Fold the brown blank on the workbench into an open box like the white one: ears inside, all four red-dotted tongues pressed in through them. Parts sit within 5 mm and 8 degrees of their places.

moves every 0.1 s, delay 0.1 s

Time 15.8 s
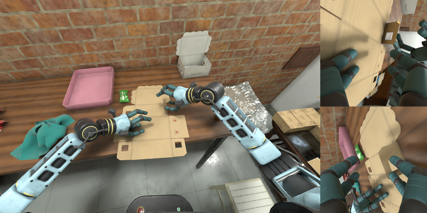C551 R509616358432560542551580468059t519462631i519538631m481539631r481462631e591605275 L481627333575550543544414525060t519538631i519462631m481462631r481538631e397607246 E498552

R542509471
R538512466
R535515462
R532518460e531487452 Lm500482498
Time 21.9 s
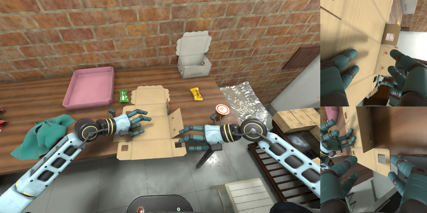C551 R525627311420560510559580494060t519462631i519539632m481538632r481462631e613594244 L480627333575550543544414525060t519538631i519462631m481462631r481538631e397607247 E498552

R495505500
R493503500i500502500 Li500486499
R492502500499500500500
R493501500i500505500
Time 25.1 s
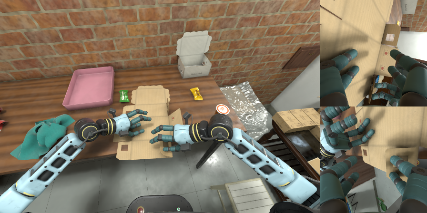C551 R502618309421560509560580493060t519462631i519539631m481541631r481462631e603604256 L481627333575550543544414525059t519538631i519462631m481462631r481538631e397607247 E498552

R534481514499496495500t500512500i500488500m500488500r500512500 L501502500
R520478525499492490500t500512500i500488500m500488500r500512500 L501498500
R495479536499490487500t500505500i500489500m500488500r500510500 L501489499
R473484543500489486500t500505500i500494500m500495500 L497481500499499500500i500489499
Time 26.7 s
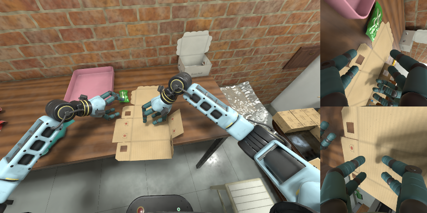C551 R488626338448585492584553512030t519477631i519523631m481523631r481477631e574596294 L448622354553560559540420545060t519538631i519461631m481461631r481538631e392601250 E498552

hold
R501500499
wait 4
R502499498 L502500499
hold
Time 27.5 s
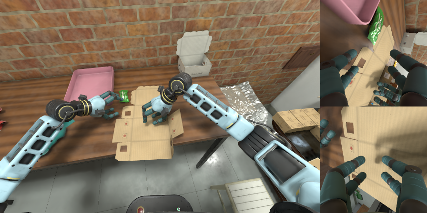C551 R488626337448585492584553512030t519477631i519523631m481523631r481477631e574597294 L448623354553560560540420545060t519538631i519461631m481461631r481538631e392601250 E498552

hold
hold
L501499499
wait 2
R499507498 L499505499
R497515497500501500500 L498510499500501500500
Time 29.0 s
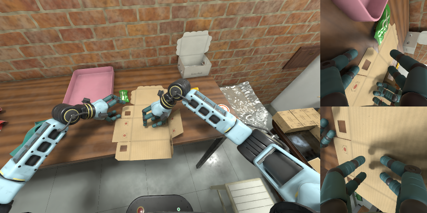C551 R487632337448585493584553512026t519477631i519520630m481520630r481477631e573599292 L450628355553560559541420545058t519538631i519463631m481463630r481538631e393603251 E498552

Ri500506502 L506500500
Ri500507502m500506502 L504498500i500497500
Ri500507502m500507503 L505494500m500497501
Ri500508502 L505490500
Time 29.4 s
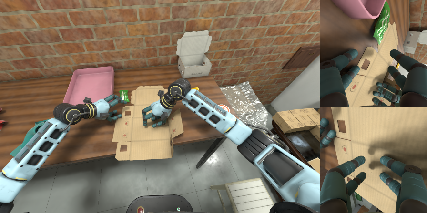C551 R488632337448585493584552512026t519477631i519520630m481520630r481477631e573599292 L451628355553561559541421545059t519538631i519462631m481463631r481538631e394603251 E498552

Rm500508503 L507485500i500500501
Ri500509502m500509503 L509482499i500501500
Ri500510503 L513479499499502499500i500501500m500502500
Rm500510503 L518479499499503499500m500504500
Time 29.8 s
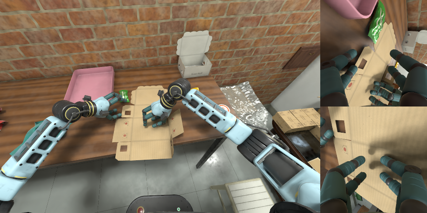C551 R488632337448585493584552512027t519477631i519521630m481520631r481477631e573599292 L452623355553561559542421544060t519538631i519462631m481458632r481538631e394602253 E498552

Ri500510502 L523480500499504498500
Ri500510502m500510502 L527483501499504498500m500505500
L530487501500505498500
Ri500510502m500510502 L531491502500505499500
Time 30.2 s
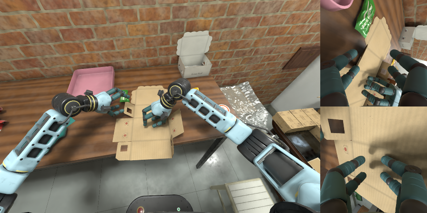C551 R487632338448585493584553512028t519477631i519522631m481521631r481477631e573599293 L459616355556561556544421543059t519538631i519462631m481466631r481538631e395602259 E498552

Rm500511502 L533496503501505499500m500497501
Ri500511502 L535500502500505499500m500497500
Ri500512502m500512502 L536509501500505499500
L534516501500505500500m500498500
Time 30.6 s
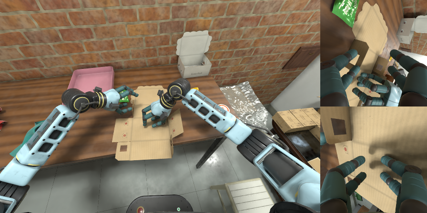C551 R487632337448585493584553512028t519477631i519521631m481521631r481477631e573599292 L468616356559561553545421541059t519538631i519462631m481463631r481538631e400604263 E498552

Ri500512502m500513502 L529525501500505500500
L522529501500505500500
Ri500513502m500513502 L514527501m500499500
L508521500
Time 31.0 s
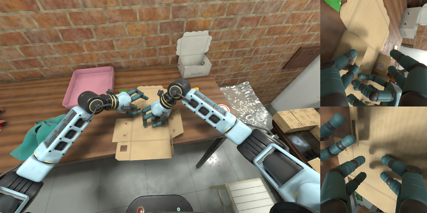C551 R487632337448585493584553512028t519477631i519522631m481522631r481477631e573599292 L477624356562561549547421538059t519538631i519462631m481462631r481538631e405607265 E498552

Rm500514502
Ri500513502 L501505499m500498500
L499492500m500495500
L495479500i500498500m500493501
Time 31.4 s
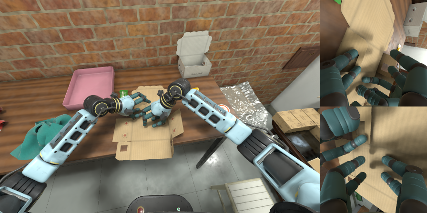C551 R487631338448585493584553512029t519477631i519523631m481522631r481477631e573599293 L478627356563561549548421538058t519538631i519464631m481467630r481538631e406607265 E498552

L485469500m500492501e490493501
Ri500513503 L475467498i500499500m500498500
Rm500514503 L464474498
L457482496m500502500
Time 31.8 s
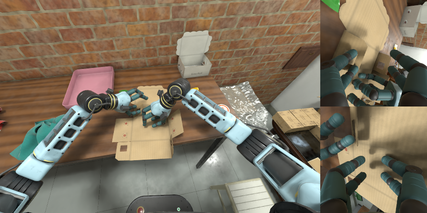C551 R487631337448585493584553512029t519477631i519522631m481522631r481477631e573599292 L473618356563561549548421538060t519538631i519462631m481461631r481538631e401604265 E498552

Ri500514503m500515503 L455493487m500501500
Rm500515502 L456502476
L461509466
Ri500514502 L466513461
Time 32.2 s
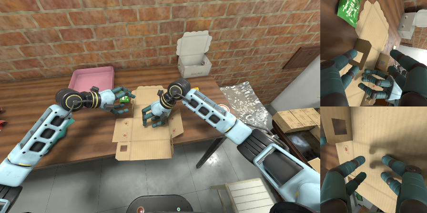C551 R487631337448585493584553512029t519477631i519523631m481522631r481477631e573599292 L459616351563561549547420538060t519538631i519462631m481462631r481538631e392600255 E498552

L471515458e478484449
Rm500515502 L474517456e483483448
L477519454e487483446
L481520455
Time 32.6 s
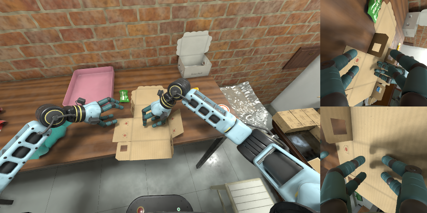C551 R487632337448585493584553512029t519477631i519523631m481523631r481477631e573599292 L449621338563560549547420537060t519538631i519462631m481462631r481538631e385594238 E498552

Rm500515502 L488520467
Ri500514502 L496518481
L502514493
L505510498
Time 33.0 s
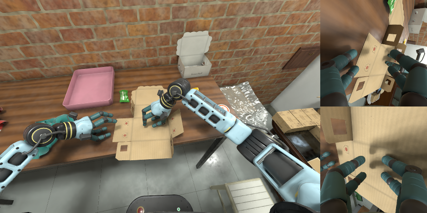C551 R487632338448585493584553512030t519477631i519523631m481523631r481477631e573599293 L445627328563560549547420537060t519538631i519462631m481462631r481538631e385592229 E498552

L506505500
L507503501
Rm500516502 L508502501
L508501500
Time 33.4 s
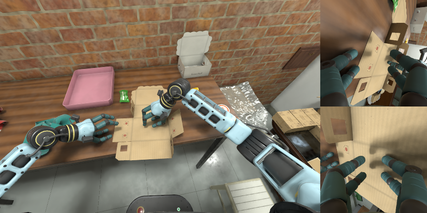C551 R487632338448585493584553512030t519477631i519523631m481523631r481477631e573599293 L447628328563561549548421537058t519538631i519464631m481464631r481538631e385593230 E498552

L506500500m500498500
L505498500
L505494500i500498500
L506489500500500499500i500499500m500499501
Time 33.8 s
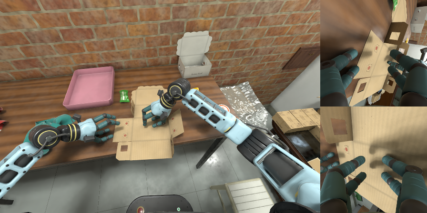C551 R487631338448585493584553512030t519477631i519523631m481523631r481477631e573599293 L448628328562561549548421537059t519538631i519462631m481462631r481538631e385593230 E498552

L507482500
Rm500515502 L509477500
L512474500m500503500
L517473500m500505500
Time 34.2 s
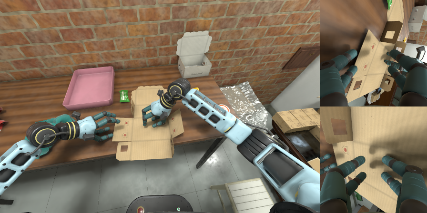C551 R487631337448585493584553512030t519477631i519523631m481523631r481477631e573599293 L449622328563561549548421537060t519538631i519462631m481458631r481538631e384592232 E498552

L523473501m500506500
Ri500513502 L529474502m500507500
L536478502m500507500
Rm500514502 L540484503
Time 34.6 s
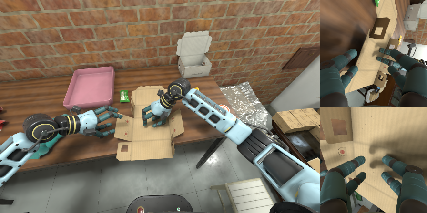C551 R488631338448585493584552512030t519477631i519524631m481524631r481477631e574599293 L455613328562561548549421537060t519538631i519462631m481463630r481538631e384592238 E498552

Ri500512502 L542491504m500501501
Rm500514502 L541497503m500498501
Rm500514502 L534501502m500498501
L526504501m500498501
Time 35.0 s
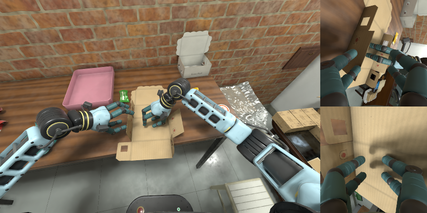C551 R487631337448585493584553512030t519477631i519523631m481523631r481477631e573599293 L468611329563561549548421538060t519538631i519462631m481465631r481538631e388598245 E498552

L515504501
L503502500m500498500
L481499499
L462497497
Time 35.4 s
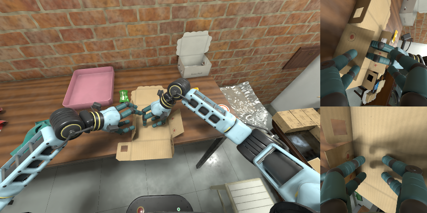C551 R487631337448585493584553512030t519477631i519523631m481523631r481477631e573599293 L471612329563561549548420538060t519538631i519462631m481463632r481538631e389599246 E498552

L451496497e474469471
Ri500512501m500513502 L453496497
L465497499
L479498499
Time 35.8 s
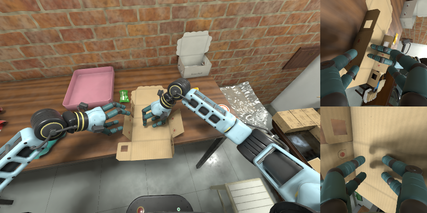C551 R487631338448585493584553512030t519477631i519523631m481523631r481477631e573599293 L458610328563560549547420537060t519538631i519462631m481462632r481538631e382590238 E498552

L490499500
Ri500512502
hold
hold
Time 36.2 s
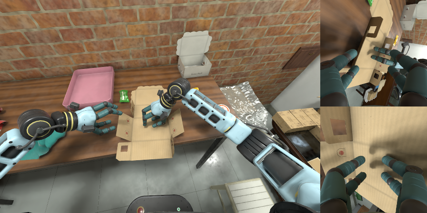C551 R487631337448585493584553512030t519477631i519523631m481523631r481477631e573599293 L454610328563560549547420537060t519538631i519462631m481462632r481538631e381589236 E498552

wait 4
L501501501
hold
hold
L500500500
Ri500512503
hold
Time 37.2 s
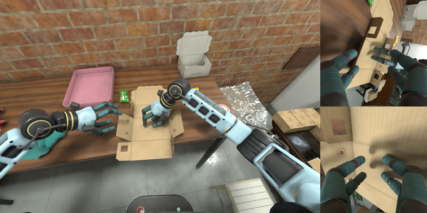C551 R487631337448585493584553512030t519477631i519523631m481523631r481477631e573599293 L454610328563560549547420537060t519538631i519462631m481462632r481538631e381589236 E498552

Rm500514503 L496503490500504500500
L488509472500511500500
L487517457500518500500
L494522449500523500500
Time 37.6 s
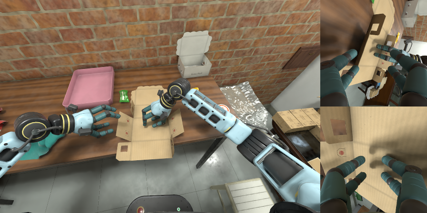C551 R487631337448585493584553512030t519477631i519523631m481523631r481477631e573599293 L451613322567560543551420533060t519538631i519462631m481462632r481538631e381588230 E498552

Ri500512502 L505529452500525500500
L514535460500527500500
L517536472500523500500
L513530484
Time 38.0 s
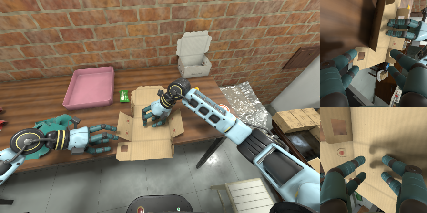C551 R487631338448585493584553512030t519477631i519523632m481523631r481477631e573599293 L454623308576560523558420517060t519538631i519462631m481462632r481538631e383588224 E498552

Rm500514502 L508520493
L506513498
L506507500
L507503501
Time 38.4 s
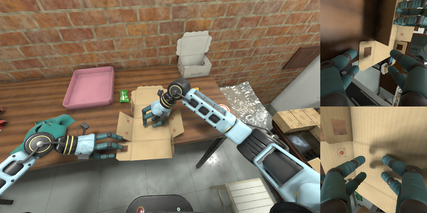C551 R487631338448585493584553512030t519477631i519523632m481523631r481477631e573599293 L456628306578560519558420514058t519538631i519464631m481462632r481538631e383589226 E498552

L507502501
L508501501
Ri500512501 Li500496501
L505499500
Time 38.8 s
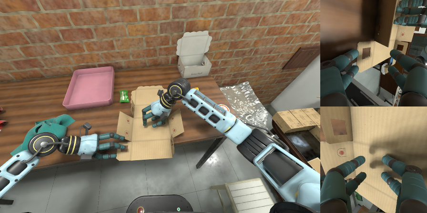C551 R487631338448585493584553512030t519477631i519523631m481523631r481477631e573599293 L458628306577561519559420514057t519538631i519464631m481460631r481538631e384590227 E498552

Ri500511501 L504496500i500495501
Rm500513502 L505492500m500502499
L506488500i500495500m500503499
L507484501i500499500m500503500
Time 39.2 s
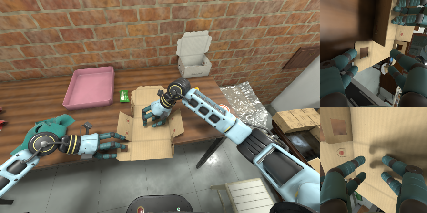C551 R487631337448585493584553512030t519477631i519523631m481523631r481477631e573599293 L458627306577561519559421514061t519538631i519460631m481459631r481538631e383589227 E498552

L510481501i500501500m500505500
Rm500513502 L513479501m500506500
L518479501m500508500
L522481501500500499500m500510500
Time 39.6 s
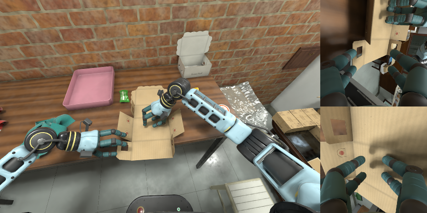C551 R488631338448585493584552512030t519477631i519524631m481524631r481477631e573599293 L461620306577561518560421514061t519538631i519461631m481457630r481538631e382588230 E498552

L525484502i500501500m500510501
L528488503m500509501
Ri500510502 L531493503
Rm500512502 L534498503m500499501
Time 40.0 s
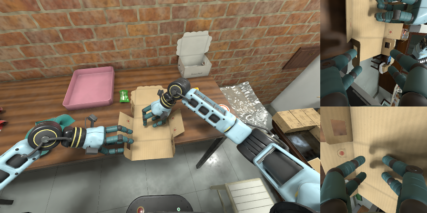C551 R487631338448585493584553512030t519477631i519524631m481524631r481477631e573599293 L469616307577561518559421514060t519538631i519461631m481469630r481538631e382590236 E498552

Ri500510502 L535505502m500497501
Rm500512502 L535512502m500496501
L531521502m500495501
Ri500510502 L525528501m500495500
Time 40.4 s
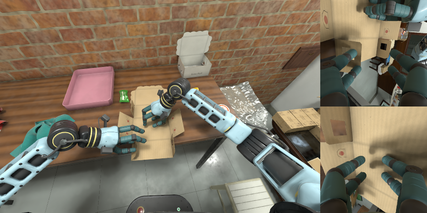C551 R487631338448585493584553512030t519477631i519523631m481524631r481477631e573599293 L480619307578560518559420514060t519538631i519461631m481466632r481538631e387597241 E498552

Rm500512503 L518529501m500496500
L511524500m500496500
L505516500
Rm500512503
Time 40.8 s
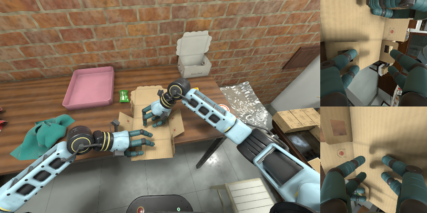C551 R487631338448585493584552512030t519477631i519523631m481523631r481477631e573599293 L484626308578560519559420514058t519538631i519464631m481465631r481538631e391601241 E498552

L500500499i500498500m500495500
L498486500i500496500m500492500
L491474499i500495500m500491500e491491500
Ri500510502 L480467499m500494500e484482497
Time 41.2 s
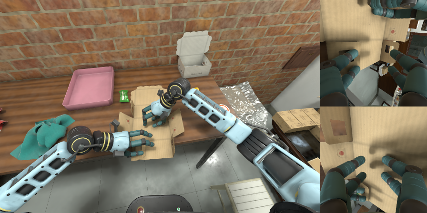C551 R487631337448585493584553512029t519477631i519523631m481523631r481477631e573599293 L483624307577561519559420514059t519538631i519462631m481461631r481538631e389600241 E498552

L468470498i500499500m500499500e478473490
L459478497m500502500e475466482
L455487489500503498500e478465469
L455494476501507494500e488472452
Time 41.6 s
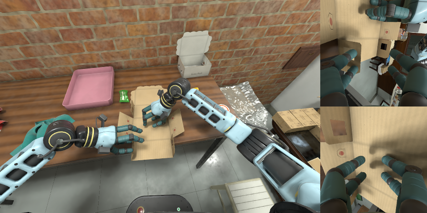C551 R487631338448585493584553512029t519477631i519523631m481523631r481477631e573599293 L472616306578560518559420514060t519538631i519461631m481461631r481538631e382591236 E498552

L466501464502511490500e501485445
L482508457502513488500m500501500
L500515456502514487500
L514521459501514487500
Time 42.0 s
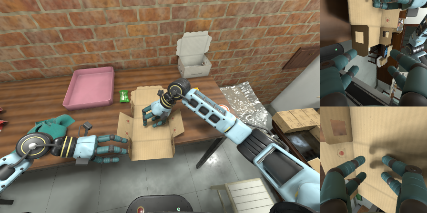C551 R487632338448585493584553512030t519477631i519523631m481523631r481477631e573599293 L464617294586550509550414506060t519538631i519461631m481461631r481538631e384588221 E498552

L523521467500513488500
L528517480500510491500
L531510491500507495500
L533505500
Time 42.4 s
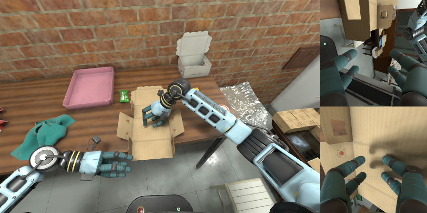C551 R487632338448585493584552512030t519477631i519523631m481523631r481477631e573599293 L472623286592540499540408500060t519538631i519461631m481462631r481538631e388592219 E498552

L530502503500502499500
L522501503
Ri500510501 L513501502
hold
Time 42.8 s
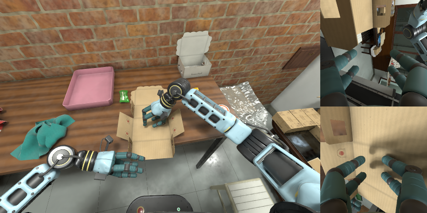C551 R487632338448585493584552512030t519477631i519523631m481523631r481477631e573599293 L480624286592539497539408499060t519538631i519461631m481462631r481538631e389597223 E498552

Rm500511502 L502500501
hold
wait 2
Rm500512502 L502500504500499500500
L503499507500498500500
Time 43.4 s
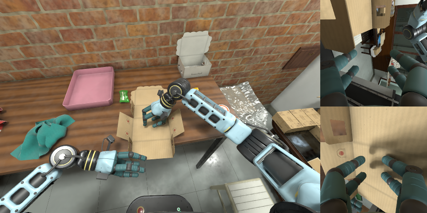C551 R487632338448585493584553512030t519477631i519523631m481523631r481477631e573599293 L481624287592539497539408499060t519538631i519461631m481462631r481538631e390597224 E498552

Ri500510502 L503495508
L502490508500498500500
L501484509500498500500
L500480511500497500500
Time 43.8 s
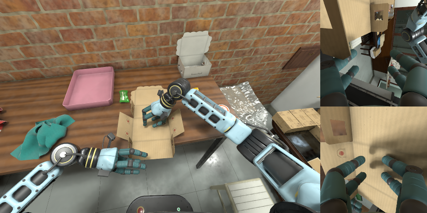C551 R487632338448585493584553512030t519477631i519523631m481523631r481477631e573599293 L481621290592539499539408500060t519538631i519461631m481462631r481538631e390598226 E498552

L500478514500496500500
L499476518500495500500i500501500
L499476524499494500500
L499477528497493499500
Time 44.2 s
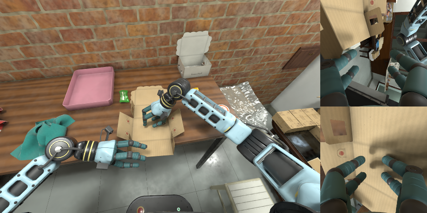C551 R487632338448585493584553512030t519477631i519523631m481523631r481477631e573599293 L481613296592540504539408503060t519538631i519462631m481462631r481538631e389598230 E498552

L500479533494492499500
L501482537492491498500
L502486539490492498500
Ri500509502 L502490539490493498500
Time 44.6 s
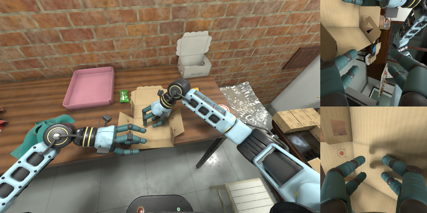C551 R487632338448585493584552512030t519477631i519523631m481523631r481477631e573599293 L481608306592539509538408513059t519538631i519462631m481462631r481538631e390600239 E498552

L502494537490495498500
L502497535491495498500
L501500531492496498500
L499502526493496499500
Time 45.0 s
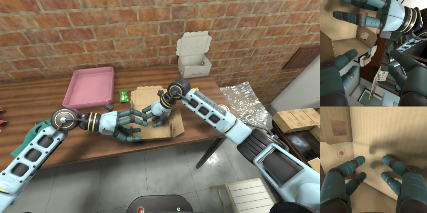C551 R487632338448585493584552512030t519477631i519523631m481523631r481477631e573599293 L482606318592538509535410525059t519538631i519463631m481462631r481538631e393603249 E498552

L499503521i500499500
L499503516
Rm500512503 L500505510
L500506505
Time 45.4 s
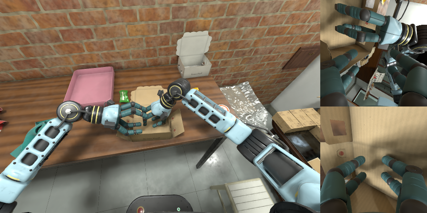C551 R487632337448585493584553512030t519477631i519523631m481523631r481477631e573599292 L481607324592538510534411530059t519538631i519463631m481462631r481538631e395604253 E498552

L502506500504502503500
L503507496509504506500
L504508493512506509500i500496500
L504508492513507510500i500495500
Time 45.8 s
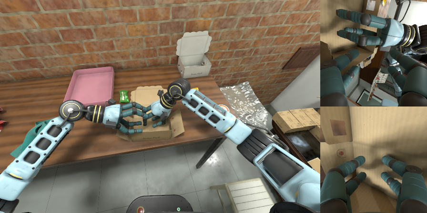C551 R487632337448585493584553512030t519477631i519523631m481523631r481477631e573599292 L482609323590542510540411522056t519538631i519465631m481464631r481538631e395603254 E498552

L504507495509505507500i500494500
L503506499505503504500m500494500
Li500494500m500491501
Ri500510502 Li500494500m500488501
